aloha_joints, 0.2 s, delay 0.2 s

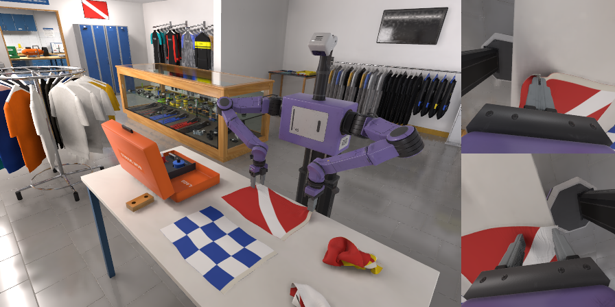R joints 93 49 46 135 -102 -71 33, 284 -169 21, 0 0 -100, -98 18 0, 55. L joints 107 48 40 135 -92 -65 15, 312 177 54, 0 0 -100, 100 -1 0, 3. Torso joints 824. Base. Camera 1297 604 776, -65 -64 -41, -71 71 2
[1.870, 0.831, 0.691, 2.355, -1.605, -1.136, 0.270, 0.03, 1.625, 0.861, 0.795, 2.356, -1.773, -1.233, 0.583, 0.59, 0.824, 0.000, 0.000, 0.000]

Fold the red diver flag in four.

[1.870, 0.831, 0.691, 2.355, -1.605, -1.136, 0.270, 0.05, 1.595, 0.848, 0.789, 2.348, -1.812, -1.225, 0.658, 0.59, 0.824, 0.000, 0.000, 0.000]
